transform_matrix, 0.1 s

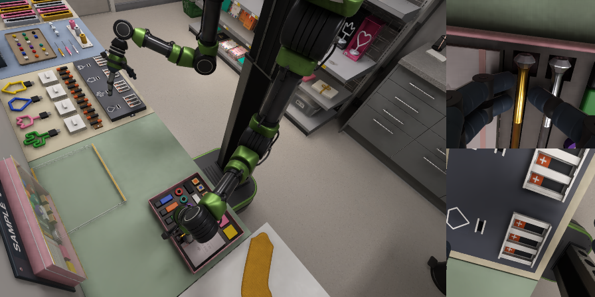R 422 -360 958, 0 0 -100, -87 -50 0, 126, tips 0 -75 146, 12 74 147, -12 74 147. L 473 355 881, -1 7 -100, 11 -99 -7, 12, tips 0 15 145, 12 -14 147, -12 -14 147. Base. Camera 612 554 1730, -43 -41 -80, -83 54 16
right matrix: 0.500 -0.866 -0.003 0.422 -0.866 -0.500 -0.001 -0.360 0.000 0.003 -1.000 0.958; gripper: 0.126; thumb: 0.000 -0.075 0.146; index: 0.012 0.074 0.147; middle: -0.012 0.074 0.147
left matrix: 0.994 0.106 -0.005 0.473 0.106 -0.992 0.074 0.355 0.003 -0.075 -0.997 0.881; gripper: 0.012; thumb: 0.000 0.015 0.145; index: 0.012 -0.014 0.147; middle: -0.012 -0.014 0.147
base: 0.000 0.000 0.000

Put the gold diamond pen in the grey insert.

right matrix: 0.500 -0.866 -0.004 0.422 -0.866 -0.500 -0.001 -0.360 -0.001 0.004 -1.000 0.958
left matrix: 0.994 0.106 -0.006 0.473 0.107 -0.992 0.075 0.356 0.002 -0.075 -0.997 0.891; gripper: 0.017; thumb: 0.000 0.018 0.146; index: 0.012 -0.015 0.147; middle: -0.012 -0.016 0.147
